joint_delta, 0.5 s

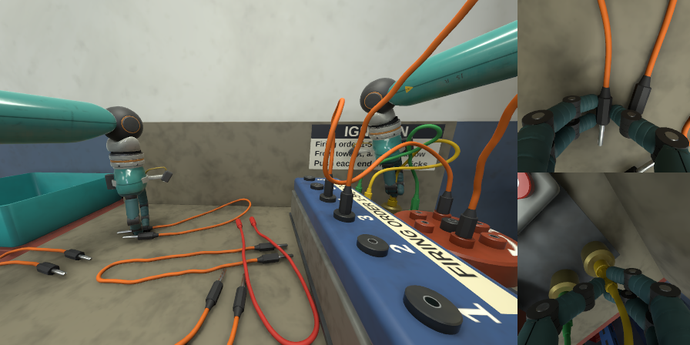R joints 94 59 -88 70 -99 86 -104, 589 -379 923, 4 -36 -93, 71 -64 28, 0, tips 0 -6 143, 12 11 147, -12 7 146. L joints 76 45 -58 63 76 -89 56, 590 249 849, -1 1 -100, -91 -41 1, 11, tips 0 14 145, 12 -13 146, -12 -14 146. Torso joints 469. Base. Head -4 13. Camera 201 -7 1070, 97 -7 -23, -7 -100 0

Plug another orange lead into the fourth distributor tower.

R499500499501500504501501t500521488i500478490m500483491 L496498499500499503500489t500487494i500510496m500510496 T501 B500500500
